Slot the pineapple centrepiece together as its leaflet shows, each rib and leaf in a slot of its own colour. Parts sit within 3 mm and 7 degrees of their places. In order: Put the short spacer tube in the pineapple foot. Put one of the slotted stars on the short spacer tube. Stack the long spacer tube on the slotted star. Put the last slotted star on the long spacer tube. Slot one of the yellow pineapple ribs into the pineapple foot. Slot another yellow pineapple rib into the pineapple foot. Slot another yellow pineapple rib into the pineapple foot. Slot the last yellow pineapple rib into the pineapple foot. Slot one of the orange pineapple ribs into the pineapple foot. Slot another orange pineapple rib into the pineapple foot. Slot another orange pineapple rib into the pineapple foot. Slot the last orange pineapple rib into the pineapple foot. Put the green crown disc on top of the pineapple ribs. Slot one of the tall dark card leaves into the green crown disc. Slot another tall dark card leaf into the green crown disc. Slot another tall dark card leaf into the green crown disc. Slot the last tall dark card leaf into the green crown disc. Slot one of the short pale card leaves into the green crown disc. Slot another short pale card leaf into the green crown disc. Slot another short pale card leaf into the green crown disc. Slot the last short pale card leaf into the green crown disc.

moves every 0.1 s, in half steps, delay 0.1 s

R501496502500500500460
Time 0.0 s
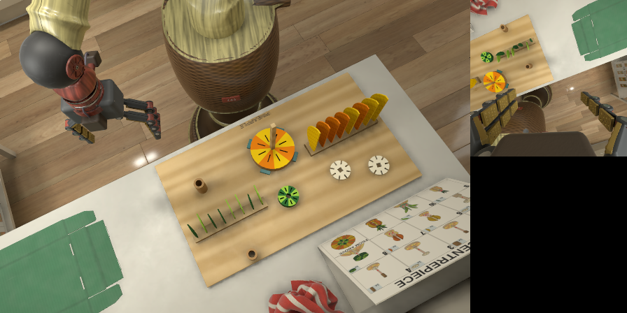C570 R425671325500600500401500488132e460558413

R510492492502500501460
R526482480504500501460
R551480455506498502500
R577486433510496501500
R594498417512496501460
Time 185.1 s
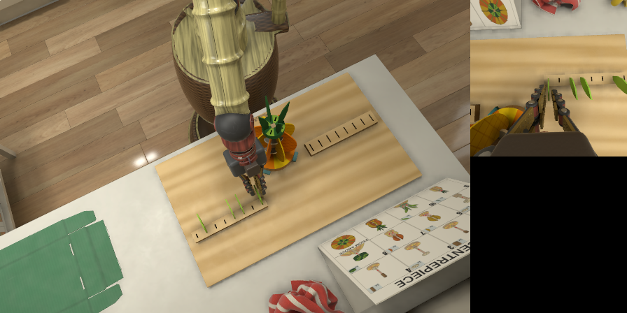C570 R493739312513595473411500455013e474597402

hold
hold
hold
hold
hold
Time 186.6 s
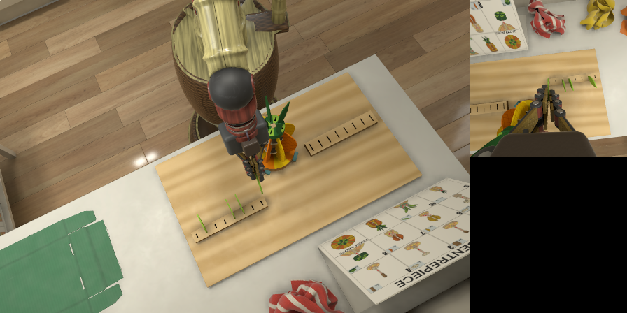C570 R494702314511595472406500466002e471588423

R523394525502560501500
R526408527500572500500
R529420530500580500500
R531432533502586499500
R532442535502590499500
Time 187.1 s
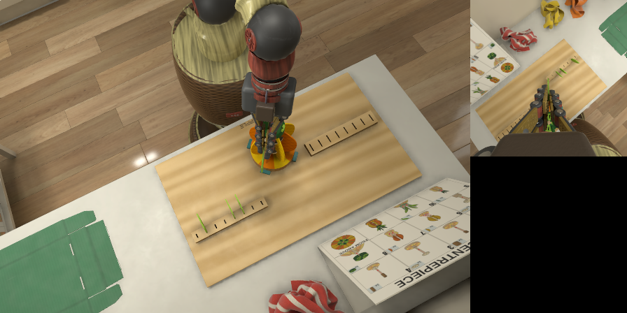C570 R501677321492595471404500527002e469586434

R534454538502592499500
R534462538502592499500
R533470540502592499500
R533478540501594498500
R535486540501594498500
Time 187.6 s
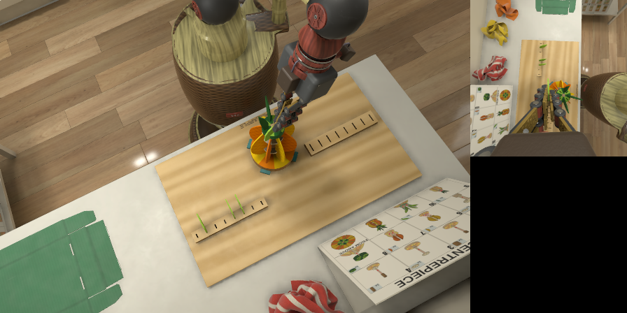C570 R510667331475596487455500590002e473585428

R533490540501592498500
R530498537502584499500
R527510532502572499500
R517542521501546498500
R508570510500522500500
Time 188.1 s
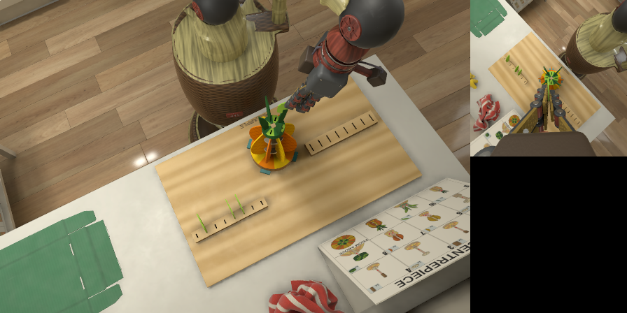C570 R518668339473596507527500596002e478586421

R498580506
R497574503
R497552503499500498500
R497532503
R497512503
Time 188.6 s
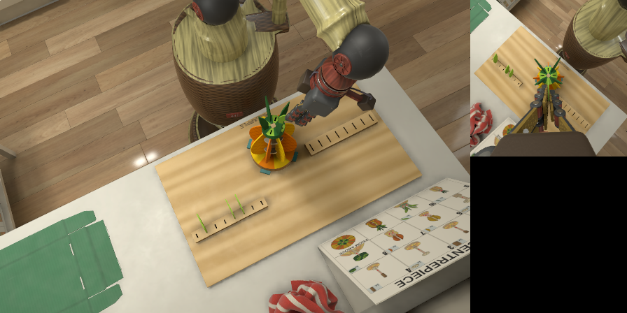C570 R519686340474596509533500595002e481588417

hold
hold
R499506502
R499514502
R499518502
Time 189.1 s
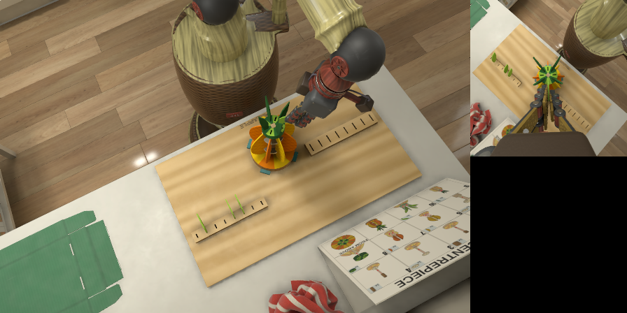C570 R519688340474596509533500595002e481588416

R498514501
R498512501
R498512501
R497516503
R497520503
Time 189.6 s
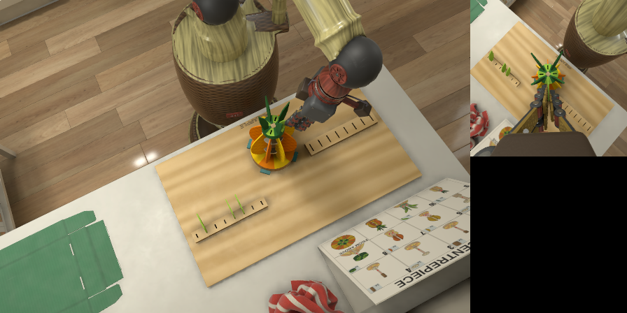C570 R519693340474596509533500595002e482589415

R498516501
R498508501
R498502501
hold
hold
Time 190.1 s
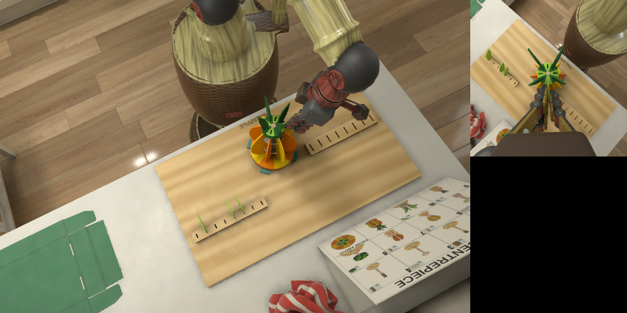C570 R519697340474596509532500595002e483590414

hold
hold
R498498501500500500510
R498498501500500500507
hold
hold
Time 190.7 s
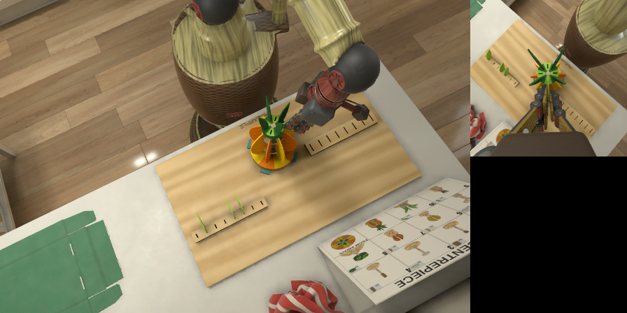C570 R519697340474596509532500595002e483590414

hold
hold
hold
hold
R498470501
R498442501
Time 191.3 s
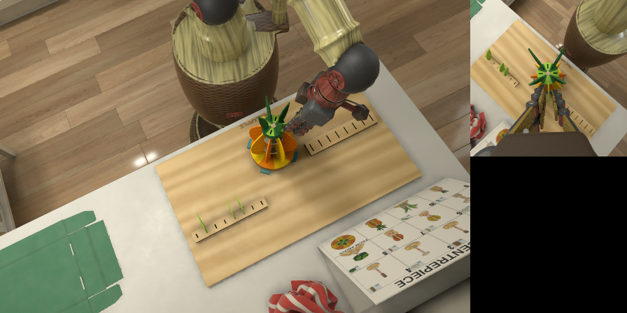C570 R519697340474596509532500595013e483590414

R497410503
R497396503500498500500
R493404496500490500500
R485430488502478501500
R467460475501450502500
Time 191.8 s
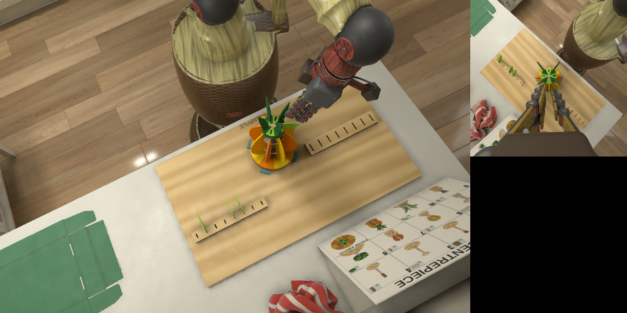C570 R518676340474596507530500596013e479587419

R452482463499424502500
R443498458499410502500
R441504456499406502500
R442510454499406502500
R444518454498406501500
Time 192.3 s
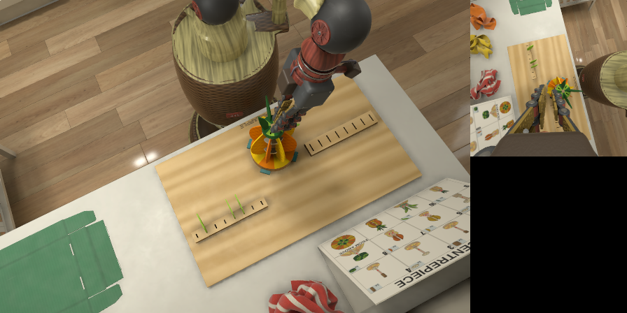C570 R507671330474596490465500594013e474586425

R443526456498406501500
R445530457498408501500
R449536460498414499500
R450544462498418499500
R452554463496420501500
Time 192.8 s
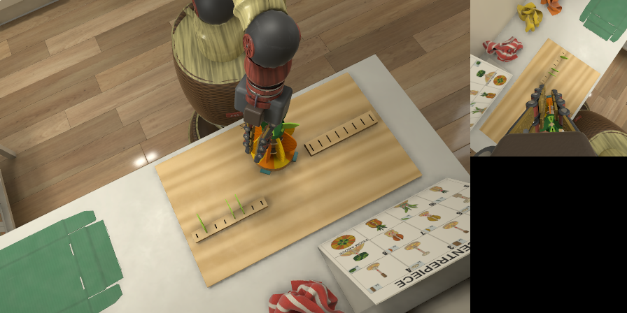C570 R493679317490596474407500536013e470586431

R453564465496424501500
R456580470498430499500
R461596473498438499500
R470614480498452499500
R478624488498468501500
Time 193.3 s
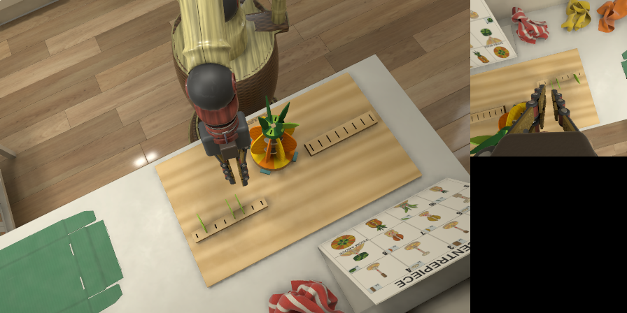C570 R483698308509596472404501470013e470588421

R486624496498482501500
R495616503
R498598506
R499578504
R497554503
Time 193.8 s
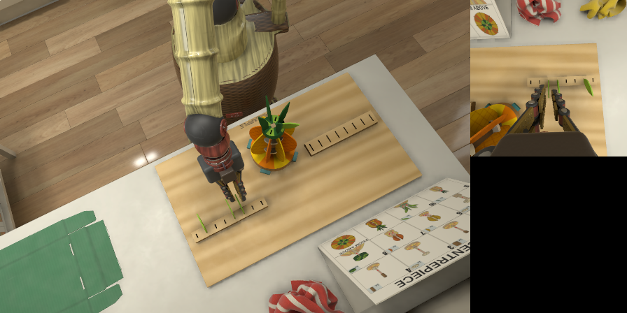C570 R480729306513596474411500455013e469595403

R499538504
R499520504
hold
hold
R498496501500500500487
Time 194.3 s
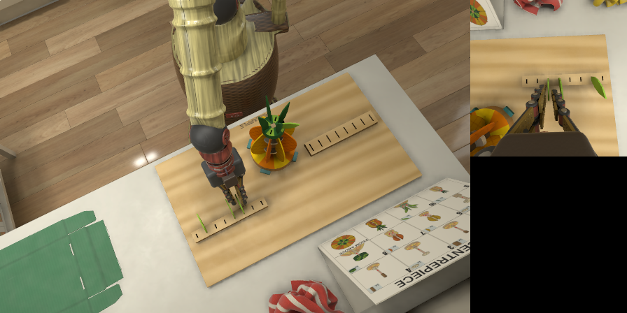C570 R480739306513595473410500456013e469598397

hold
hold
R499498502
hold
hold
hold
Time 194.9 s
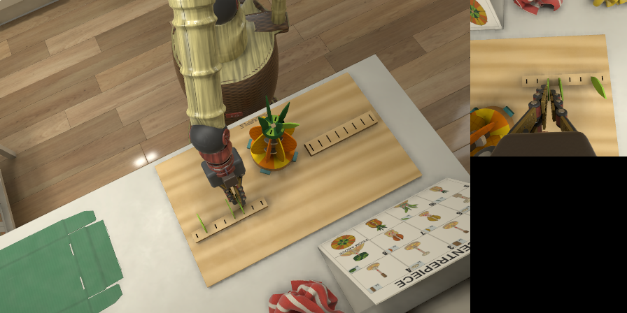C570 R480739306513595473410500456003e469598397

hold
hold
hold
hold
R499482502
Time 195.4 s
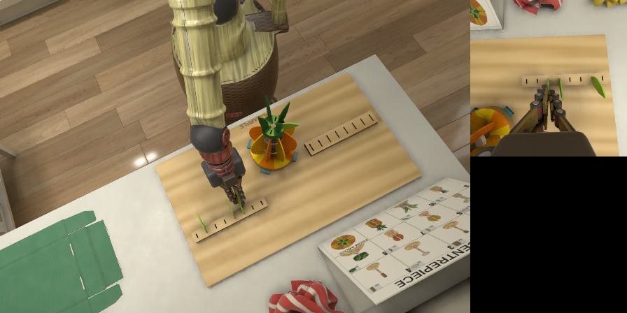C570 R480739306513595473410500456002e469598397

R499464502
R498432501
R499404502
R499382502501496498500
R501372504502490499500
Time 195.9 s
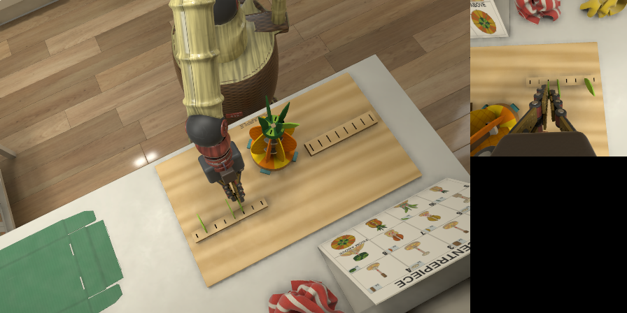C570 R480726306513595473410500456004e469594405

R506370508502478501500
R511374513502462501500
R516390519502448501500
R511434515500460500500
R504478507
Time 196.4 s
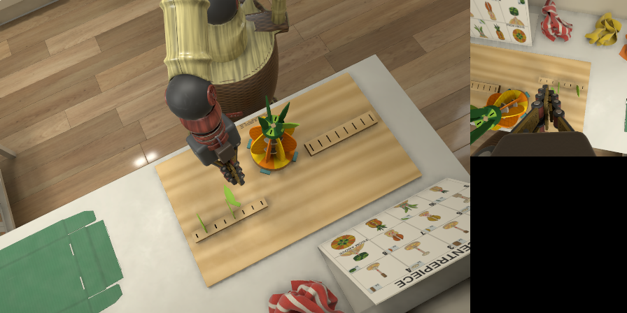C570 R482694309519595478425500434000e469588420

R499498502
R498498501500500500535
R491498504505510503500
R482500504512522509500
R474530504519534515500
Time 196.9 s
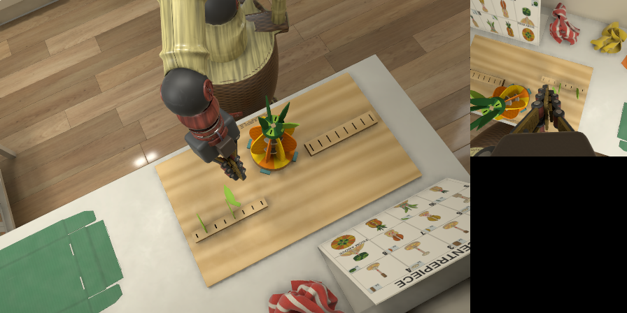C570 R482692309520596480428500430000e469588421

R467570502525544517500
R468604502525542515500
R475620502520532511500
R482624506513522507500
R488622507507514504500
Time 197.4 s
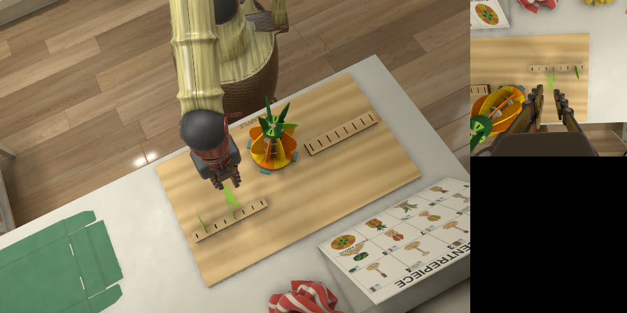C570 R476712309502600496409500458028e470592403

R492608506504508501500
R497590503
R498564501
R499542504
R499520504
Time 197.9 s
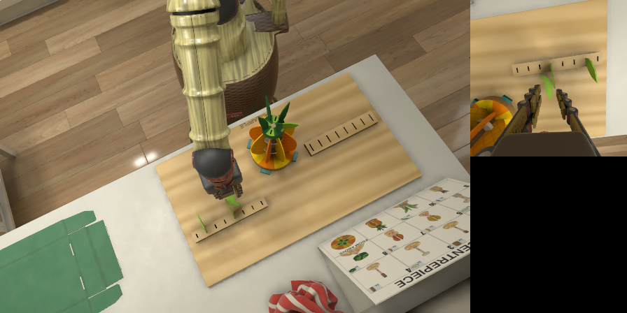C570 R474739310500600500406501465035e471600388

hold
hold
hold
R498514499
R498530499
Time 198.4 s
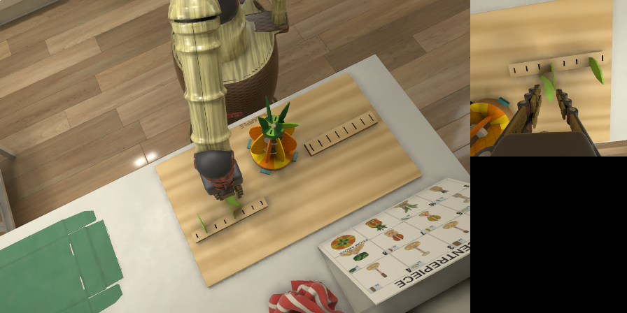C570 R474742310500600500407500464035e471601386

R499532502
R499520502
R499508502
hold
hold
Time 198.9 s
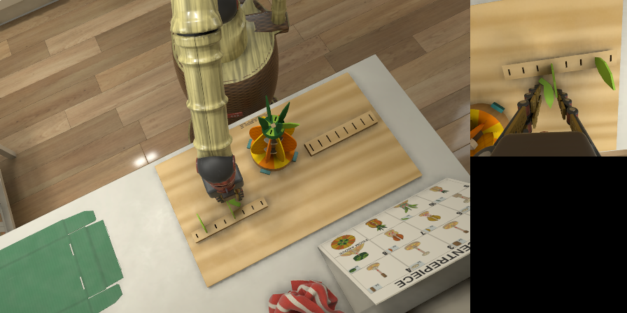C570 R474748310500600500407500464035e471604383

R497502503500500500490
R497502503500500500490
R497502503500500500490
hold
hold
R499502504500500500484
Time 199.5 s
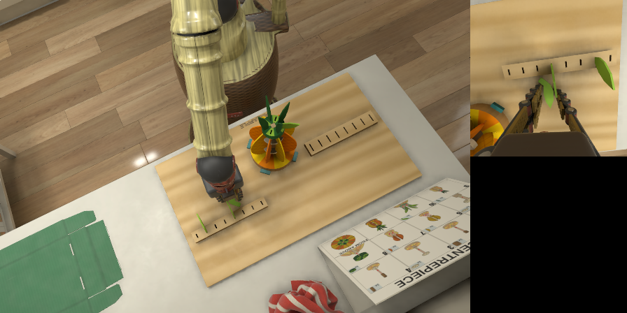C570 R474748310500600500407500464028e471604382

hold
hold
hold
hold
hold
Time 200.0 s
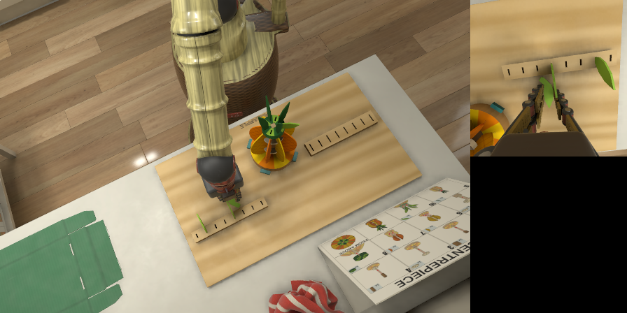C570 R474748310500600500407500464022e471604382

hold
R499500502500500500492
hold
R499494502
R499480502
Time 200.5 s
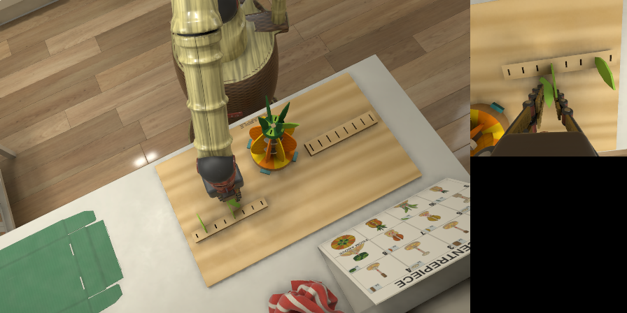C570 R474748310500600500407500464022e471604382

R499466502
R498456501
R497460503
R498470501
R499482502
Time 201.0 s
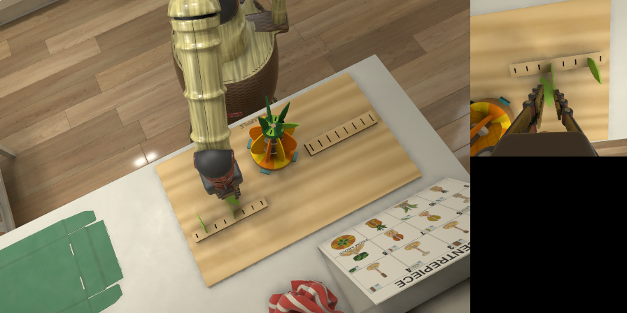C570 R474740310500600499407500464022e471601387

R499490502
hold
hold
R498474501
R498450501
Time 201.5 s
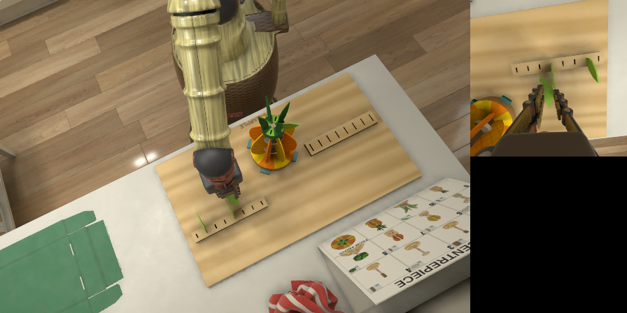C570 R474738310500600500407500464022e471600388

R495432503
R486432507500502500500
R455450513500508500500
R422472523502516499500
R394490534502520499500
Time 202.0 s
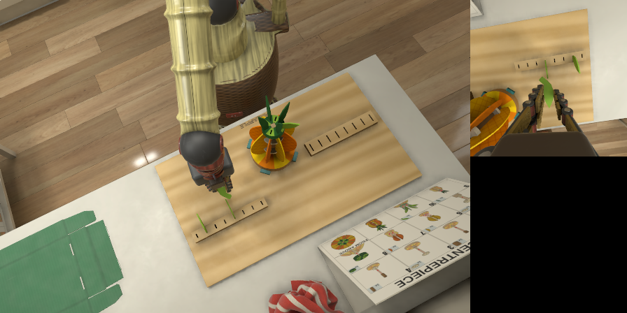C570 R468724312500600499405500468022e469595397

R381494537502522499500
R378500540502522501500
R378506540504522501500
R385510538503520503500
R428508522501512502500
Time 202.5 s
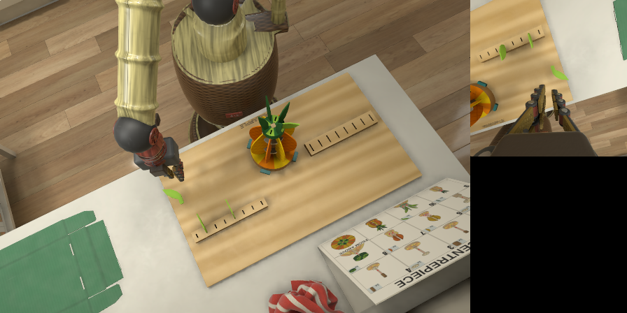C570 R437724321503600501401503488014e460594401

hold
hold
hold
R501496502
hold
